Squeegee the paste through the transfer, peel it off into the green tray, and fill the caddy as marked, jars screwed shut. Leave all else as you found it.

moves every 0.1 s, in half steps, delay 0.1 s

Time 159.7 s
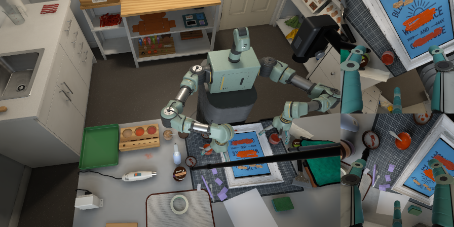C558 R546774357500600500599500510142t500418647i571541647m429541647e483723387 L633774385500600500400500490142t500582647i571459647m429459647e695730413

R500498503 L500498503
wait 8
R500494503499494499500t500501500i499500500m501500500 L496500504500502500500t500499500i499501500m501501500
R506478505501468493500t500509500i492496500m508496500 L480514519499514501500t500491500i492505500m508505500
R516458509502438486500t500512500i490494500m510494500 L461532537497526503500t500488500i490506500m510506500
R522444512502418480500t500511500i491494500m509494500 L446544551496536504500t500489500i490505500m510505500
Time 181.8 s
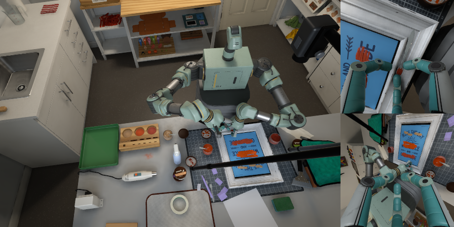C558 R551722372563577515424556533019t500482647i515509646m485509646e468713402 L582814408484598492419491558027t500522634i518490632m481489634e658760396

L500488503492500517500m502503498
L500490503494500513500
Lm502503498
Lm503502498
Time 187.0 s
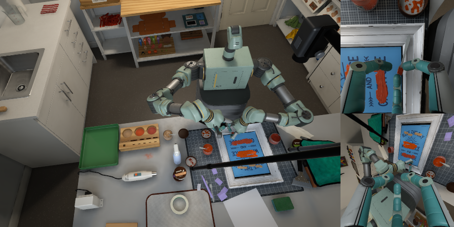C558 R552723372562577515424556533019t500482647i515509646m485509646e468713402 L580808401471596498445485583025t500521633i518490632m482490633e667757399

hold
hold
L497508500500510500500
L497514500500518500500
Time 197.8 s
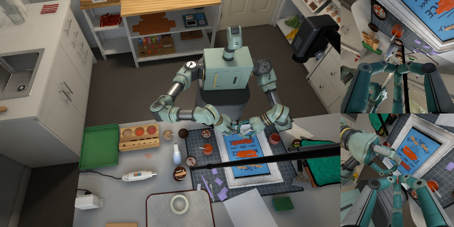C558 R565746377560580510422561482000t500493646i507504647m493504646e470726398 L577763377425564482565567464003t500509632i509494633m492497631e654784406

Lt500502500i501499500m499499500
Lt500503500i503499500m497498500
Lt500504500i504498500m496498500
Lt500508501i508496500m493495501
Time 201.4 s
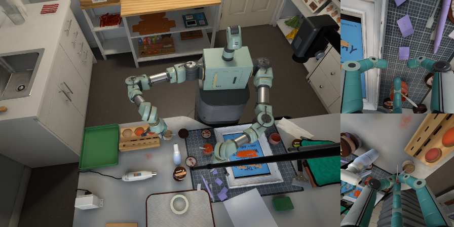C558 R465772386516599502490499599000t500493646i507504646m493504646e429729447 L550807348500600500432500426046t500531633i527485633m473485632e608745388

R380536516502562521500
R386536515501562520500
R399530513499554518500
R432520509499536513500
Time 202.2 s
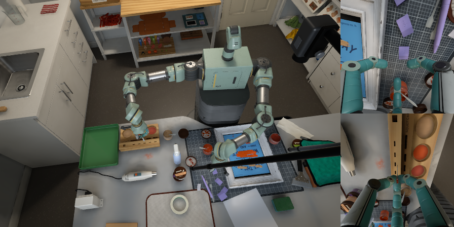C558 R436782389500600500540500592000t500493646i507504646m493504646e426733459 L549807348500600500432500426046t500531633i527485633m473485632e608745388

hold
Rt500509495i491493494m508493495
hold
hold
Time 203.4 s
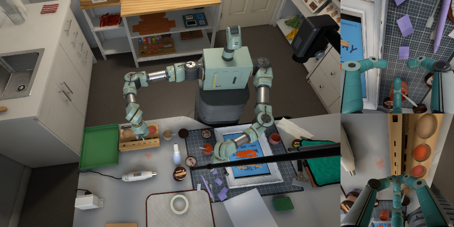C558 R437781389500600500540500592000t500493646i507504646m493503646e426733459 L549807348500600500432500426046t500531633i527485633m473485632e608745388

R504504487i493493495 L487544485
Rt500508496m507495496 L488544484
Rt500508496i493494495m506495496 L490538488
L494530495
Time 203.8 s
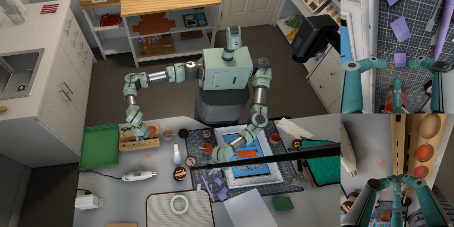C558 R437783387500600500540500592000t500492646i508503646m493503646e426733457 L547815345500600501432501426046t500531633i527485633m473485632e602749390

L499524499
Ri493495496 L501520501
hold
L506506503
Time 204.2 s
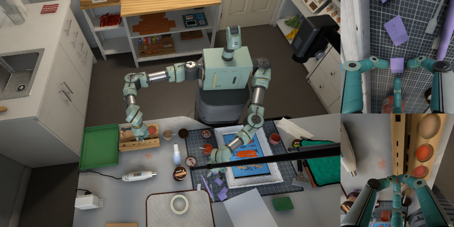C558 R437782387500600500540500592000t500492646i508504646m493503646e426733457 L546819344500600500432501427045t500531633i526486632m473485632e598752391

hold
Li502498501
Li502497501
Lt500497500i497500501m504502500
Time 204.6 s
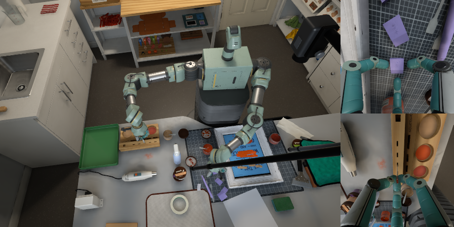C558 R437782387500600500540500592000t500493646i508504647m493503646e426733457 L546819344501600500432501427044t500531633i526486632m473485632e598752391

Li496501500
R502496504 Lt500496500i496502500m504502500
Lt500495500i496502500m504502500
Li496502500m504502500
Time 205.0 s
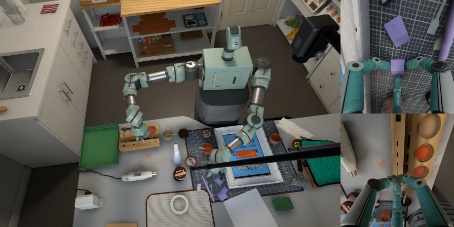C558 R437782387500600500540500592000t500493646i508504647m493503646e426733457 L546820344501600500432501427036t500527633i521488632m477487632e598752391

Ri494494496m505496497 Lt500496500i496502500m504502500
Lt500502500i500499500m504502500
Lm504503500
Li501500500m504503500
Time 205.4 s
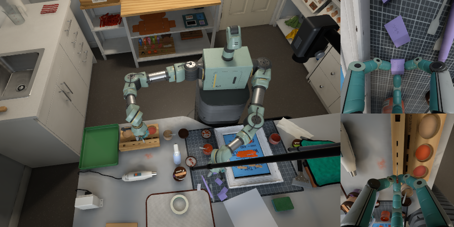C558 R437782387500600500540500592000t500493646i508504647m493503646e426733457 L546820344500600500432500427030t500525633i520488633m482489633e598752391

Lt500498499i498501499m501501499
Lt500495499i495503498m503502498
Lt500494498i493504497m504502497
Lt500496499i495503498m504502498
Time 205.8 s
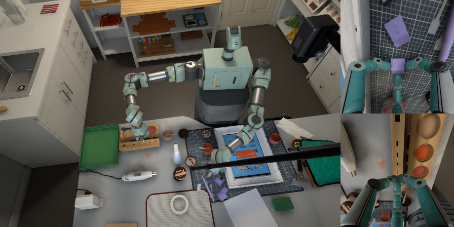C558 R437782387500600500540500592000t500493646i508504647m493503646e426733457 L546820344500600500432500427028t500525632i519489632m484491632e598752391

R501500501 Lt500495498i495504497m504502497
R501504501 Lt500496499i496503498m503501498
R503508503
R503510503
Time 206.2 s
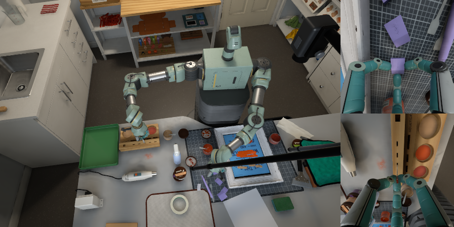C558 R437783387500600500540500592000t500493646i508504647m493503646e426733457 L546820344500600500432500427028t500525633i519488632m484490632e599752391

Lm503502498
Lt500496498i495504497m504502497
Lt500495498i494504497m504503497
hold
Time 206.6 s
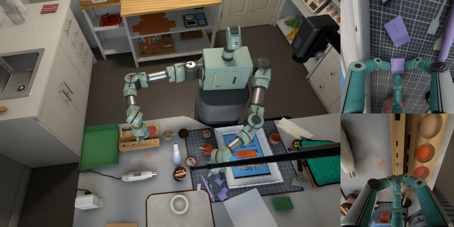C558 R437785387500600500540500592000t500493646i508504647m493503646e426733457 L546820344500600500432500427028t500525633i519488633m484490632e599752391

Lt500496498i495504497
Lt500495498i494504497
hold
R501500501
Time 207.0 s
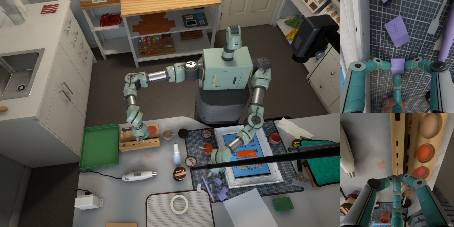C558 R437785387500600500540500592000t500493646i508504647m493503646e426733457 L546820344500600500432500427028t500525633i519488633m484490632e599752391

R501518501 L503488503
R501536501t500506497i495496497m504497498 L506476505
R503544503t500502499i498499499m501499499 L513460515t500496498i495504497m504502498
R503538503t500499500i501500500m499500500 L524450527t500497498i496503497m503501498e550486486
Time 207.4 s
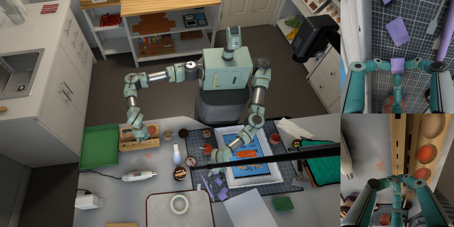C558 R437789387500600500540500592000t500492646i508504647m493503647e426734457 L546818344500600500432500426028t500525633i519488633m484490632e599751391

R503522503t500498500i502501500m498501500 L534442537
R503506503t500497500i503501500m497502500 L540438539500504503500
R503488503t500496500i504502500m496502500 L542436541496522510500t500496498i495504497m503502498
R503472503i503502500m497502500 L542434543494542522500i494504497m504502498
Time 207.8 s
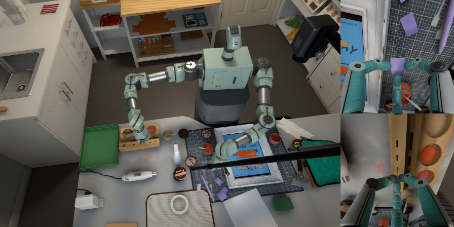C558 R437793387500600500540500592006t500489647i510505647m490505647e426735457 L552808350499600499431499427028t500525633i519488632m484490632e611748388

R506452503t500489500i509506500m491506500 L543432545489560530500t500495498
R516436501501500499500t500490500 L546430545483570533500
R550434505501498493500 L546430545476576535500
R587438506504496484500 L545428546473576535500
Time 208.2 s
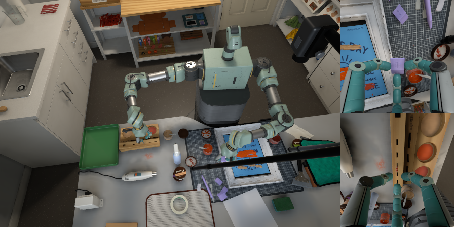C558 R438785387501600500540500592025t500479647i518510647m482510646e426734457 L559796358480598494411480458028t500524633i519488633m484490632e633746387

R614446509505496480500e510484468 L545430546469574534500
R625450508506496478500e511484461 L545428546465570533500
R628452508505496477500e512484460 L543430545459568533500
R628452508505494477500 L543430545455566532500
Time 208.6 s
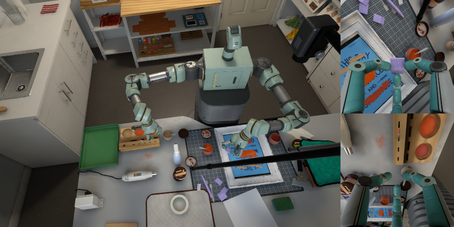C558 R458776389512599503537493592029t500478647i520511647m481511647e427731453 L566783365457589489410457507028t500524633i519488633m484490632e655746392

R626452507505494477500 L545432546450564531500e592522551
R628456505505496477500 L546430545446562529500e588522555
R628458502505496477500 L546432545443560527500
R627460500505496477500 L542434541442554525500
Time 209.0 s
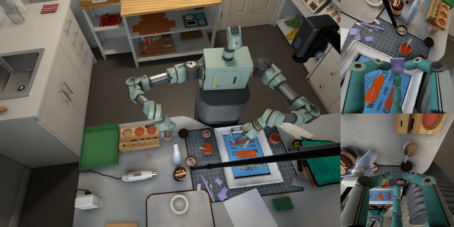C558 R482768390525597506533486593029t500477647i520511647m481511647e430729445 L573770373436575484431453555028t500524633i519488633m484490632e672749401

R627460494503496479500 L527454530460536517500
R627462491503496479500 L513478515
R628464487503496479500 L503494506
R628466481503498479500 Lt500497498i496504497m502501499
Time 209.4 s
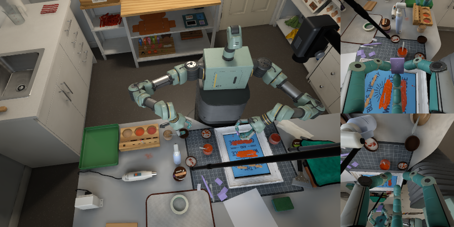C558 R505761388537592509528479594029t500477647i520511647m481511647e436729433 L578763378426564483449462577028t500524633i519488633m484490632e683751409

R629468477502498480500
R631470475502498480500
R629472474503498481500
R629474471503500481500e576502423
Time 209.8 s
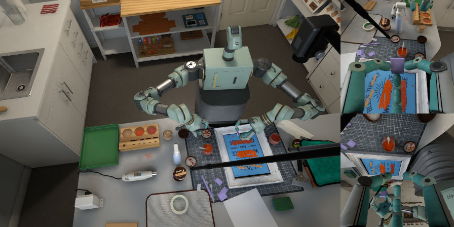C558 R529756384548587512524474594029t500477647i520511647m481511647e446729418 L578763378426565483449462577028t500524633i519488633m484490632e683751409

R629474468503500481500
R629474468501500482500
R625474470501498482500
R615476472501498482500
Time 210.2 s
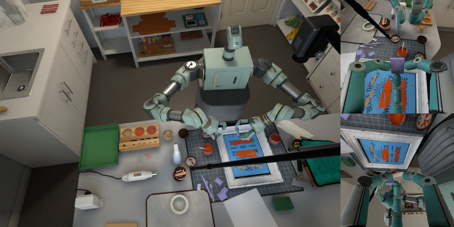C558 R552751378557581514520470593029t500477647i520511647m481511647e460729404 L578763378426565483449461577028t500524632i519488633m484490632e683751409

R580482481
R543490491
hold
hold
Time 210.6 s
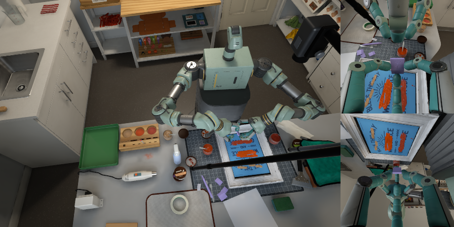C558 R566748375562577515518468593029t500477647i520511647m481511647e472730397 L578763377426565483449461577028t500524632i519488633m484490632e683751409

hold
hold
hold
hold
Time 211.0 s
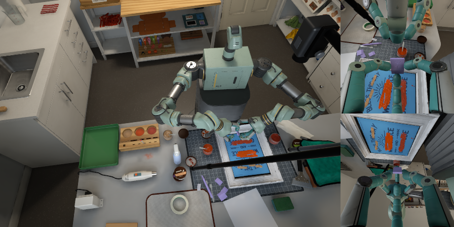C558 R566748375562577514518468593029t500477647i520511647m481511647e472730396 L578763378426565483449461577028t500524632i519488633m484490632e683751409

hold
R497498503 L497498503
R496500504 L496498502
hold
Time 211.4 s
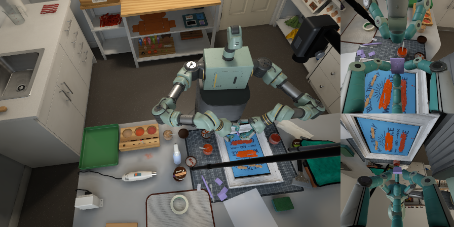C558 R566748375562577514518468593029t500477647i520511647m481511647e472730396 L578763378426565483449461577028t500524632i519488633m484490632e683751409

R497498503
hold
hold
R514516505500498497500
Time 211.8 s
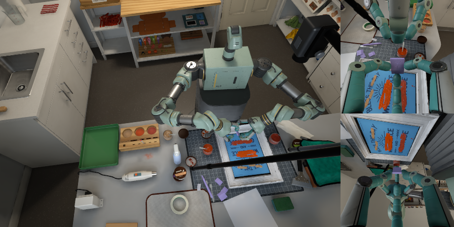C558 R566749375562577514518468593029t500477647i520511647m481511647e472731397 L577763377426565483449461577028t500524632i519488633m484490632e682751409

R530534508
R537546510499496499500
R534540510499498499500
R526530507
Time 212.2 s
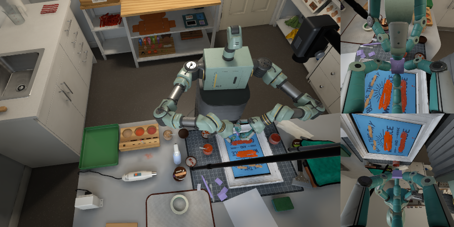C558 R570755376563576515516468594029t500477647i520511647m481511647e474734395 L577763377426565483449461577028t500524632i519488633m484490632e682751409

R519522509
R510510507
hold
hold
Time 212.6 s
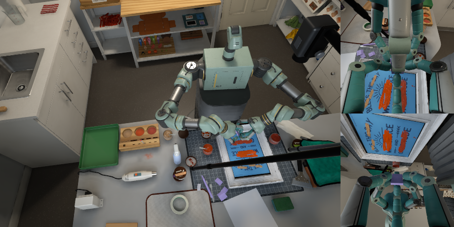C558 R574759377563576515516468594029t500477647i520511647m481511647e476737394 L577763377426565483449461577028t500524632i519488633m484490632e682751409

Rt500504500i496498500m504498500
Rt500505500i495497500
Rt500505500i495497500m504498500
Rt500505500i495497500m505497500
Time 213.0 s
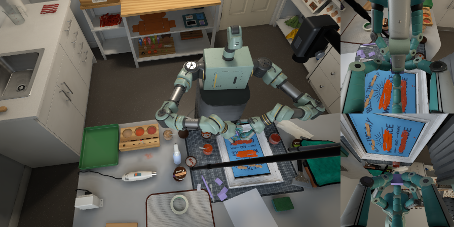C558 R574759377563576515516468594022t500481647i516509647m484509647e476737394 L577763377426565483449461577028t500524632i519488633m484490632e682751409

Rt500505500i495497500
Rt500505500i495497500m505497500
Rt500505500i495497500m505497500
Rt500505500i495497500m505497500
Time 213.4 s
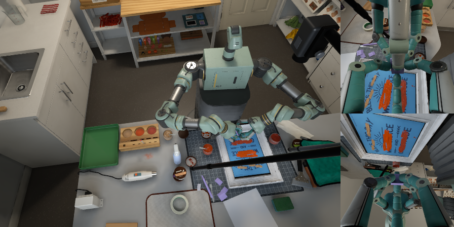C558 R574759376563576515516468594010t500487647i511506647m488507647e476737394 L577763377426565483449461577028t500524633i519488632m483490632e682751409

R500498503t500506499i496498499m501500499
Rt500507499i499500499
Rt500503498i496498498m504497498
Rt500508495i489494494m512492494
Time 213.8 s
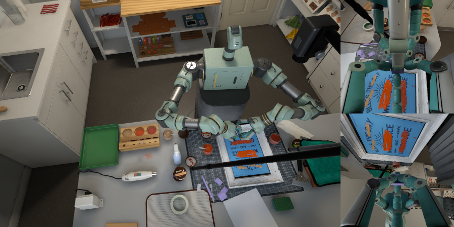C558 R574759376563576515516469594007t500491648i509505647m488508647e476737394 L577763378426565483449461577028t500525633i519488632m483490632e683751409

Rt500513492i482490489m519488489
Rt500515492i481490488m521488487
Rt500512494i485493491m517490490
hold
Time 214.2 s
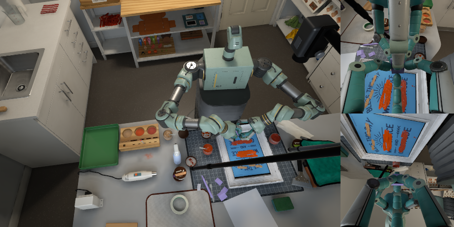C558 R574759377563576515516468594002t500492646i506502646m490506647e476738394 L577763377426564483449461577028t500525633i519488632m483490632e682751409

hold
Lt500498499i498502499m501500499
Lt500501500i499500500m501500500
Lt500502500i501499500m499499500
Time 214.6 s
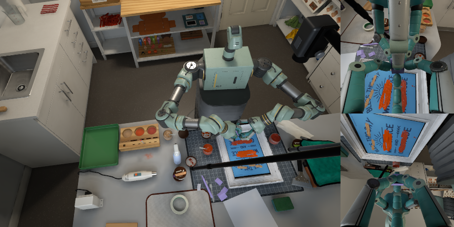C558 R574759377563576515516468594002t500491646i506502646m490506647e476738394 L577763377426565483449461577028t500525633i519488632m484490632e682751409

Lt500503500i503498500m497498500
Lt500504500i504498500m495498500
Lt500507500i507496500m490495500
Lt500506502i507497502m490495502
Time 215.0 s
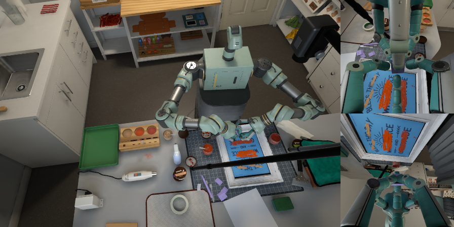C558 R574759377563576515516468594002t500492646i506502646m490506647e476737394 L577763377426565483449461577035t500529633i522486632m480488632e682751409

Li506498502
Lt500501501
hold
hold
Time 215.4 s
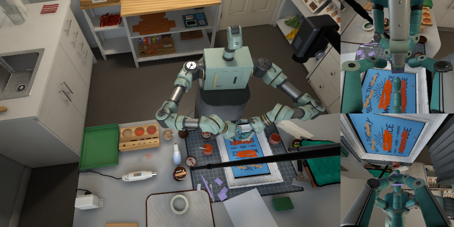C558 R574759377563576515516469594002t500492646i506502646m490506647e476737394 L577763377426565483449461577050t500534634i528484634m472484634e682751409

hold
L507490504
L523476507
R497494500 L545466513501498499500t500498499i499501500m501500500
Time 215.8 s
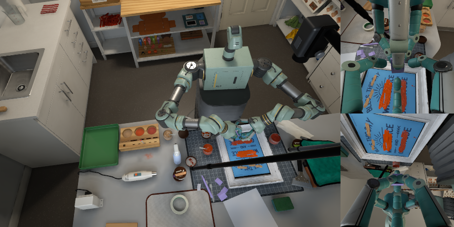C558 R574759376563576515516468594002t500492646i506502646m490506647e476737394 L578762378426565483449461577050t500534634i528484634m472484634e683751409

R493488496 L562466521508494494500t500495498i496502498m504502498
R505498486499502504500 L579476529516488485500t500499499i499500500m501500500
R533528470498504511500 L594490537527478476500t500498499i497501499m503502499
R560558458498506517500 L607502543534470469500t500502501i499501499m501501499
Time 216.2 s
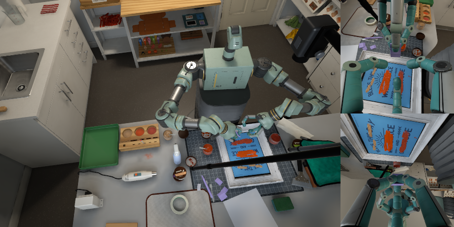C558 R574758375562577514517469594002t500492646i506502646m490506647e476737394 L590758381430570483443460572045t500531633i526485633m474485633e689746414

R577576451498506520500 L613508546538464464500t500499500i496503497m504503497
R581578449498508520500t500512493i483492489m519488488 L613510546536462463500i501500500m499499500
R581580449497508519500t500514492i481491487m521487486 L611510547535460462500
R580578448495508517500t500516491i480490486m522486485 L611510547532460462500
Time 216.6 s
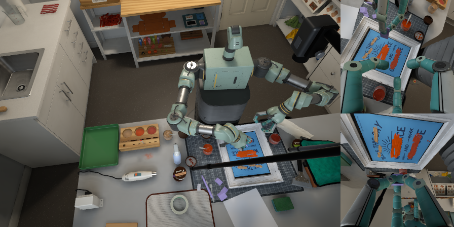C558 R587772365553584512524472593002t500492646i506502646m490506647e491737389 L611760389450586487421461547042t500530633i525486632m475486632e698737423

R580580448495508517500 L611510547529458462500
R580578448495508517500i480491486 L610510546525456461500
R580580451497510519500t500515491 L610512546522456458500
R577578451495510517500 L607512543519456458500
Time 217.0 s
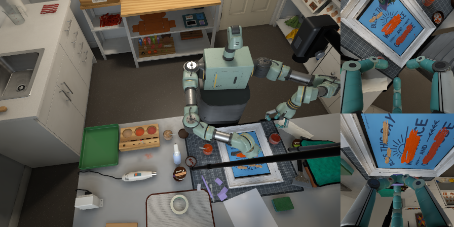C558 R602787356544589508531477592002t500492646i506502646m490506647e512739386 L632763397474596494405475518044t500530633i526485633m474485633e704731433

R574574454495508517500 L602512542515458460500
R560560460495506514500 L584508536511466467500
R538536476 L551504525506478478500
R515514489 L522500512504490490500
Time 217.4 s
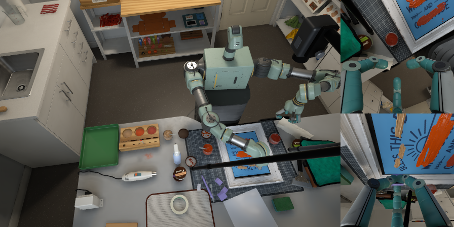C558 R615800347535594505537482591002t500492646i506502646m490506647e536742388 L651765405497600499400497492044t500530633i526485633m474485633e708727441

R500502497497502500500t500513493i482492488m520488487
Rt500510494i485494491m516490490 L497496500500500497500
R497498503
hold
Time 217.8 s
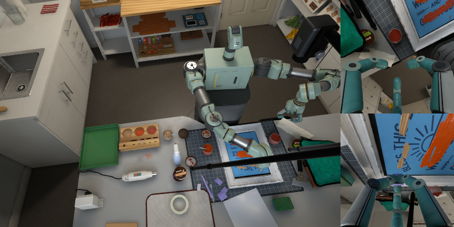C558 R616802346534594504538483591002t500492646i506502646m490506647e541743389 L652765405500600500401500490044t500530633i526485633m474485633e708727442

Rt500511494 L499498504
hold
hold
hold
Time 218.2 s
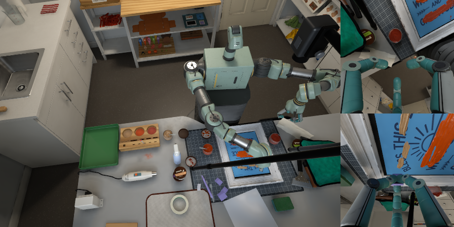C558 R616802346534594503538483591002t500491646i506502646m490506647e541743389 L652765405500600500401500490044t500530633i526485633m474485633e708727442

hold
hold
R496496504
L496498502
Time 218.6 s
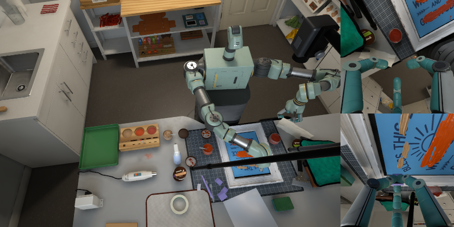C558 R616802346534594504538483591002t500491646i506502646m490506647e541743389 L652765405500600500401500490044t500530633i526485633m474485633e708727442

hold
hold
hold
R500518506
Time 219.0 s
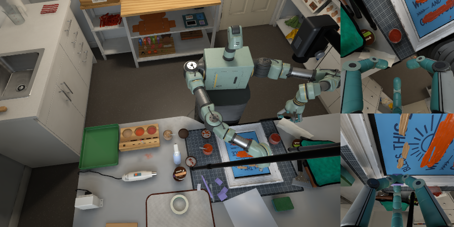C558 R616802346534594503538483591002t500491646i506502646m490506647e541743389 L652766405500600500401500490044t500530633i526485633m474485633e708727442

R502538507
R506546508
R509534505 L499496501
R507518504
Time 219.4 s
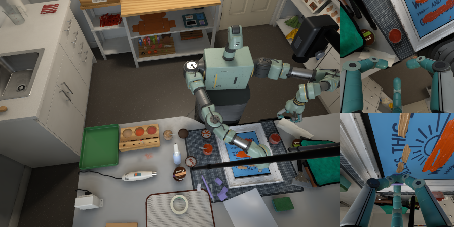C558 R617808347534594504538483591002t500491646i506502646m490506647e542746390 L652766405500600500401500490044t500530633i526485633m474485633e708727442

R497506503
R467506500t500512494i483493489m519488488
R435506497t500514492i481492487m520487486
R409504493t500515492i479491486m522486485
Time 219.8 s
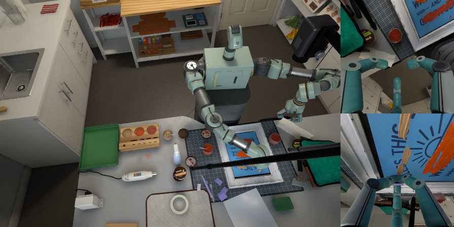C558 R615809347534594503538483591002t500491646i506502646m490506647e542747390 L652765405500600500401500490044t500530633i526485633m474485633e708727442

R399500492t500516491i479492486
R398500494i480491486m523487485
R398500494
R399500492
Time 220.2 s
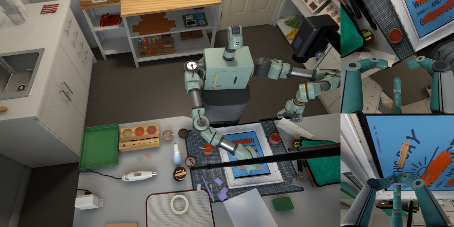C558 R598809345535594503538483591002t500492646i506501646m490506647e524748387 L652765405500600500401500490044t500530633i526485633m474485633e708727442

R401500493
R402498492
R408496494m521486486
R446484497
